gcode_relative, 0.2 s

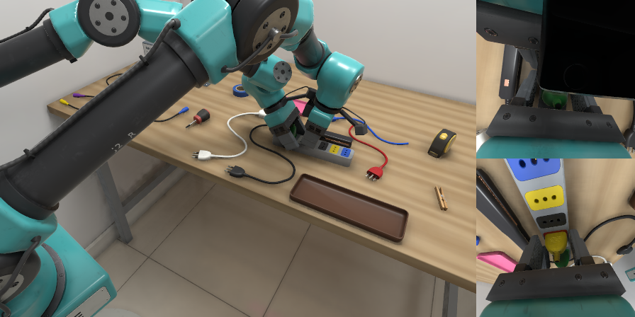R 728 -323 48, -4 20 -98, -98 -20 0, 48. L 717 -280 29, 12 -60 -79, -98 -20 0, 58. Camera 58 -610 553, 60 48 -64, 63 -77 1

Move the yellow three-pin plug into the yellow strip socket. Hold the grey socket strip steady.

T1 G91 G1 X-0.6 Y-0.1 Z0.5 A0.0 B0.0 C-0.3 S47.7
T2 G91 G1 X0.0 Y0.1 Z0.0
